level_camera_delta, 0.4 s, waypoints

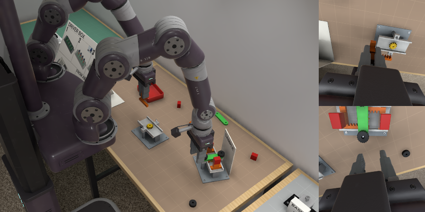R 145 891 784, -1 100 1, 40 1 -92, 35. L -53 842 1069, -1 100 2, 58 2 -82, 11. Base. Camera 1001, 1 65 76, 100 -1 0

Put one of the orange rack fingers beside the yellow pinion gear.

R500500500 L506562455499500499489 B500500500
